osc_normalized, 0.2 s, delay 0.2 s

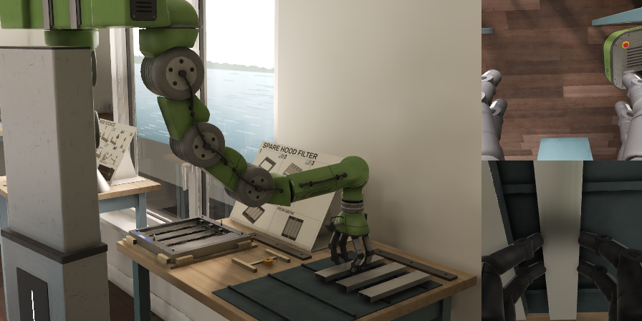R 546 -365 23, 0 0 -100, 17 99 0, 34, tips 18 -25 146, 18 24 146, -18 24 146, -18 -25 146. L 270 552 148, 0 0 -100, -23 -97 0, 126, tips 18 74 147, 18 -74 147, -18 -74 147, -18 74 147. Base. Camera -784 -1225 626, 71 68 -20, 69 -73 0

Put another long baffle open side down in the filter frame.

[-0.029, 0.101, 0.134, 0.000, 0.000, 0.000, 0.70, 0.000, 0.000, 0.000, 0.000, 0.000, 0.000, 0.000, 0.000, 0.000, 0.000, 0.000, 0.000, 0.001, -0.002, 0.001, 0.000, 0.000, 0.000, -1.00, 0.000, 0.000, 0.000, 0.000, 0.000, 0.000, 0.000, 0.000, 0.000, 0.000, 0.000, 0.000, 0.000, 0.000, 0.000]
